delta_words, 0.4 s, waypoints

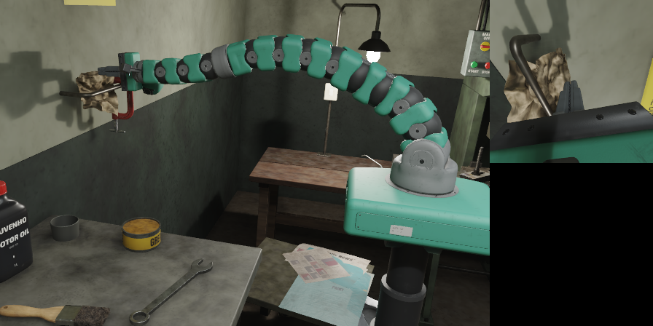R -426 215 1405, -95 7 30, -7 -100 2, 1. Camera 1526, 2 33 94, 100 -5 0

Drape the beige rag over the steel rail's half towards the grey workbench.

R right 40 down 30 near 10 tipaway 0 close 1
